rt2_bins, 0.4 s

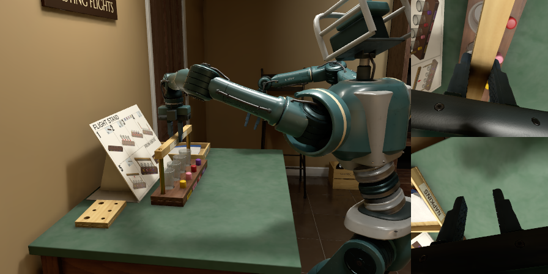R 623 -160 138, 24 18 -95, -78 -54 -30, 35. L 556 315 174, 0 -1 -100, -78 -63 0, 23. Base. Camera -461 1009 488, 75 -62 -25, -64 -77 -3

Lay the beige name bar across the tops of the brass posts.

0 128 128 128 128 128 128 174 128 128 120 128 128 128 255 128 128 128
